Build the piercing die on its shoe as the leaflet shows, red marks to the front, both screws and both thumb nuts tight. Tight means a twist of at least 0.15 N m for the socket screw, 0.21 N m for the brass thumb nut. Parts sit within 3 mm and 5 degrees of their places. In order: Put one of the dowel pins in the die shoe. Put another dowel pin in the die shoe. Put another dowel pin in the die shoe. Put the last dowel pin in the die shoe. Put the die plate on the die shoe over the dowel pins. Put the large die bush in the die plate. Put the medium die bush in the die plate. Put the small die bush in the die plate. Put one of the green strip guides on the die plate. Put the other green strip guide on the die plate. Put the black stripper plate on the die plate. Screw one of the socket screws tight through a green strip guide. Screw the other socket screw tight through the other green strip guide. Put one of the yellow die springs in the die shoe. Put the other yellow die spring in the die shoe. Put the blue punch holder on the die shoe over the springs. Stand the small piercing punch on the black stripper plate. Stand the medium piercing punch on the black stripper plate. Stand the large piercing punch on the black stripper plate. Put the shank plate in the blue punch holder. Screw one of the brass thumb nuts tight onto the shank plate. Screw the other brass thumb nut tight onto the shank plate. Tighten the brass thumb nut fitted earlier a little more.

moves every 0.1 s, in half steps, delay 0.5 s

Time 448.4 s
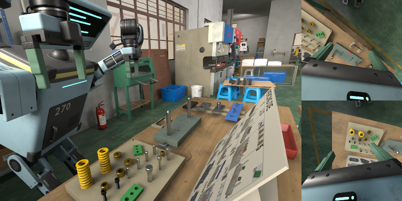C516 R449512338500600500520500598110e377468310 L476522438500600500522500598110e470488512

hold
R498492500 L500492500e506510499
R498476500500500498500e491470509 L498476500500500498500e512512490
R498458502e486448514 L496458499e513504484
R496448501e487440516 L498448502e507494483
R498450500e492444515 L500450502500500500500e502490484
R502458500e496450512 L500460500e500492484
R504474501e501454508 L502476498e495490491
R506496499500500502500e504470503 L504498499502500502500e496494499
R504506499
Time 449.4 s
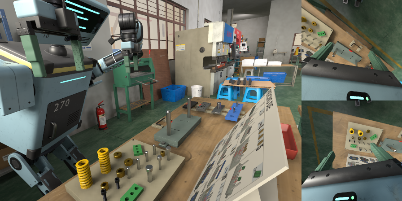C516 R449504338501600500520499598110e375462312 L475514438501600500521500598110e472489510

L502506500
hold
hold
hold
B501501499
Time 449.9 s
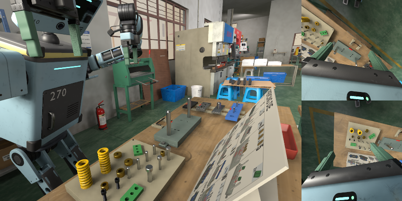C516 R449497338500600500520500598110e375448315 L475508438500600501522499598110e472486507

B502504497
B504508494
L502500502 B506511492
B507514490
B509517488
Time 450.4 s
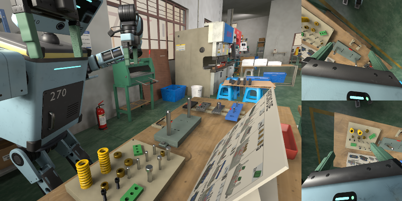C516 R449498338500600500520500598110e375449315 L475508438500600501521499598110e472487507

B511520485
B512523483
B513525482
B515527480
B516529478
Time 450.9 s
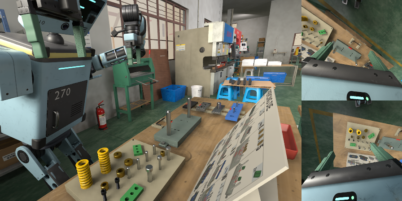C516 R450498341500600500523500597110e375449319 L480508440500600501524499597110e477487508

B517531477
B518533476
B519535474
B520536473
B520537473
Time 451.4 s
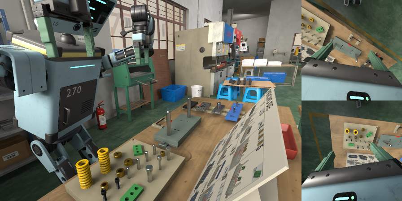C516 R453497347500600500530500595110e377449330 L490508443500600501531499595110e491487512

B520537473
B521538472
B521538472
B521538472
B520537472
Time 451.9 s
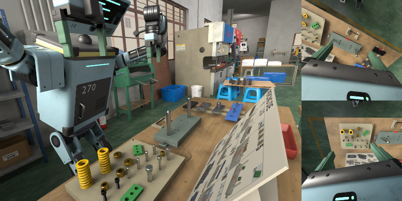C516 R459497355500600500539500592110e381449345 L504508447500600501540499592110e512487515

B520537472
B520536473
B519534475
B518533476
B517532477
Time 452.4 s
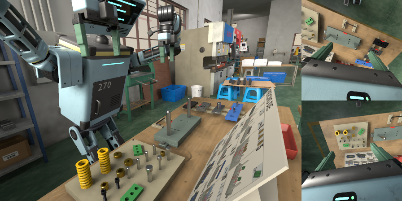C516 R466497363500600500549500587110e387449362 L521508450500600501550499587110e536487517

B516530478
B515527479
B514525481
B512522484
B510520486
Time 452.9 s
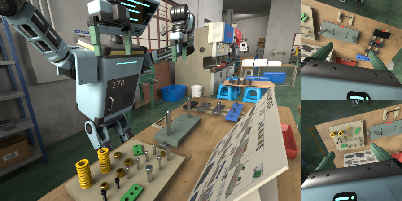C516 R473497370500600500557500582110e395449377 L536508451500600501558499581110e558487516

B509517487
B507514489
B506511492
B504508495
B502504497
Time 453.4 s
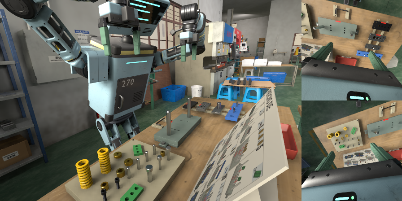C516 R478497375500600500563500577110e401449387 L548508451500600500564499577110e575487514

hold
hold
hold
hold
hold
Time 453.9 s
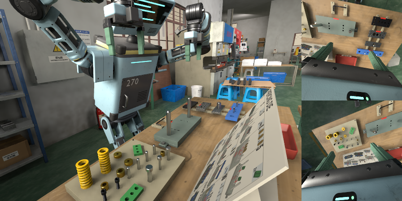C516 R481497377500600500566500575110e404449392 L553508451500600500566500575110e583487513

hold
hold
hold
R498500498
R495500493500502500500
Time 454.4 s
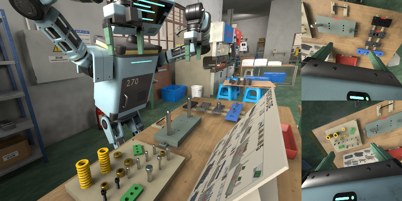C516 R481497377500600500566500575110e404449393 L552508451500600500567499575110e583487512

R486498486498504498500
R477496478498506498500
R468496471499510496500e471508504
R461498464497512495500e463512507
R452500458497514495500e455518503
R444504453497514493500e451526501
R437506450497516493500e445530502
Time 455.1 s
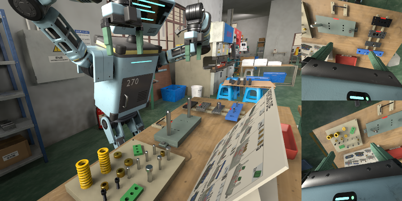C516 R479497375501600499567500574110e403450392 L553508451500600500567500575110e583487512

R431516449501516494500e445538500
R430522451501516492500e445544500
R430532453501516492500e448552498
R432540456503516494500e450558497
R435550458505514495500e456564494
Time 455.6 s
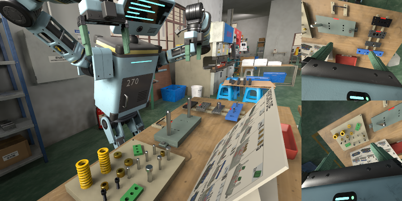C516 R467497365506600497575498566110e392454393 L552508451500600500567500575110e583487513

R445558464507510495500
R456566469507508495500
R470574473509504495500e478578483
R485578480508500497500e491580476
R500580484508498499500e502576474
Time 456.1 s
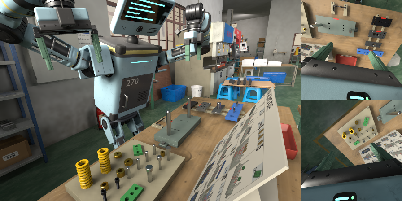C516 R448504351512599497584491554110e377468393 L552508451500600500567500575110e583487512

R514578488508494499500e512574471
R527572492506490501500e523568469
R541568496504488503500e531564468
R549560499502486502500e537558467
R554554502501482504500e545548466
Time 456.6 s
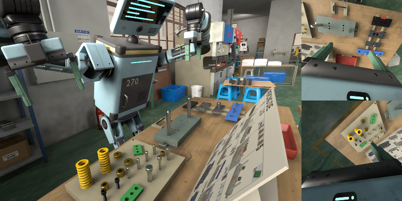C516 R437523343517598504586483548110e370489388 L552508451500600500567500575110e583487512

R560542505499482506500e549536469
R566536506495480505500e555530468
R564528505493480505500e555522472
R560520507493482507500e552514475
R556512506493482507500e550506479
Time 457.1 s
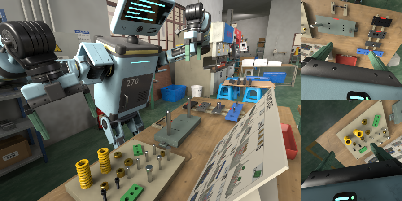C516 R445543342516598511581481555110e376508380 L552508451500600500567499575110e583487512

R550510505491484507500e545506482
R544504504491486507500e539498485
R538502506493488505500e536496487
R532498503493490505500e530496490
R524500502493492503500e523498493
